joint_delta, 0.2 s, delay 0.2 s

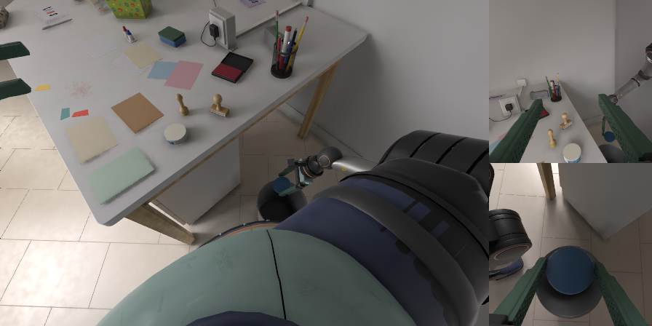R joints -35 45 -2 107 -119 49 -52, 257 -307 539, 25 36 -90, 81 -58 -1, 68. L joints 54 33 -22 82 126 -83 123, 484 107 1045, -8 -99 -7, -100 8 -3, 80. Torso joints 223. Camera 95 -35 1225, 40 -26 -88, -53 -85 0

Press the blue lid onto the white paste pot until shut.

R475548587632586553538490 L499500500500500500499500
